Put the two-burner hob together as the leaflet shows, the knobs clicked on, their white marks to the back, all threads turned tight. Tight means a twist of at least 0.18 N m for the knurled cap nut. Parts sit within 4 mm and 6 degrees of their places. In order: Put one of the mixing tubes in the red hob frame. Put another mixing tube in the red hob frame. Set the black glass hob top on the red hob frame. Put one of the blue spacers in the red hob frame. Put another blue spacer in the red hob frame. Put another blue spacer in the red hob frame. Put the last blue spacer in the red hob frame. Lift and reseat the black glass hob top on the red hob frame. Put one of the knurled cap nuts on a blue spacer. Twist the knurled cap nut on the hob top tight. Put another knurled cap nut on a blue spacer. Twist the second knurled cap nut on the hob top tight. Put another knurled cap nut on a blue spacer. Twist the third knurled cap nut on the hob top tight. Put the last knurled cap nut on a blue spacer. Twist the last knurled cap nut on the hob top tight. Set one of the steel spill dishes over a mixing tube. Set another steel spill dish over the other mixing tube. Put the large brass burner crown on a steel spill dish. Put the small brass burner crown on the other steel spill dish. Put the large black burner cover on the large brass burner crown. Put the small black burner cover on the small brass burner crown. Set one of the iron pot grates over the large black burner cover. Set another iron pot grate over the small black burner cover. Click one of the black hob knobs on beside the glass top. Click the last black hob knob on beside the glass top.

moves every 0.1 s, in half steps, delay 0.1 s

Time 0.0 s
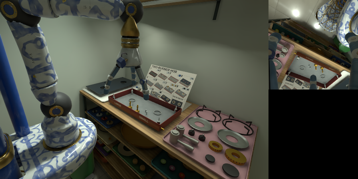C522 R497548367499600500428499569142t500418647i571541647m429541647e416488366

hold
Rt500506500i495497500m505497500
R500502500t500512500i490494500m510494500
R500504500t500511500i490494500m510494500
Rt500509499i491495499m509495499
Rt500506500i491495500m509495500
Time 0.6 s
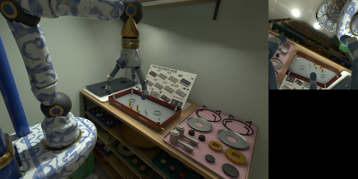C522 R497548367499600500428499569121t500431647i559534647m441534647e416488366

Rt500505500i490495500m510495500
Rt500506500i490494500m510494500
Rt500507500i490494500m510494500
R500510500t500508500i490494500m510494500e500510500
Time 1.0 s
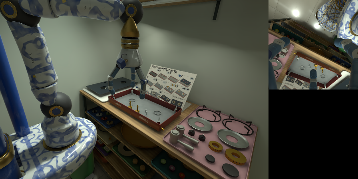C522 R497548367499600500428499569098t500439647i548528647m452528647e416488366

R500524500t500508500i490494500m510494500e500524500
R500528500t500508500i490494500m510494500e500532500
R500522500t500508500i496498500m504498500e500524500
Rt500509500i496497500m504497500
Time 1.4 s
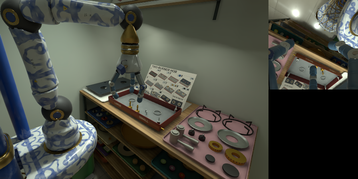C522 R497554367499600500428499569074t500450647i537521647m463521647e416493366

Rt500510500i497498500m503498500
Rt500501499i496498499m504498499
Rt500508499i486492497m514492497
Rt500503500i499500500m501500500
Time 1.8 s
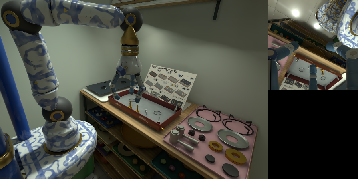C522 R497554367499600500428499569056t500458646i529517645m471517645e416493366

Rt500505501
B504501500
Rt500501500 B513502499
B522503498
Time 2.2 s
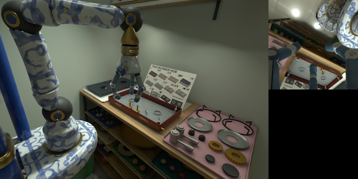C522 R499554369500600501428499570061t500461647i533519647m467519647e417493368

B530505497
B537506497
B541507497
B543507497
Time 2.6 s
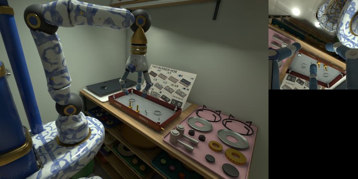C522 R508554381499600500429499570062t500461647i533519647m467519647e426493381

B541507497
B537506497
B531505497
B523504498
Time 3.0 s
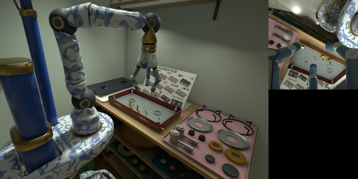C522 R518554394499600500429499571062t500461647i533519647m467519647e436493395

B514502499
hold
hold
hold
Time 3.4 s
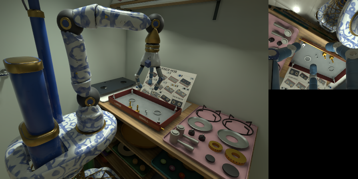C522 R520554397499600500430499571062t500461647i533519647m467519647e438493398

hold
hold
hold
R504482501500502500500
R512470501500508500500
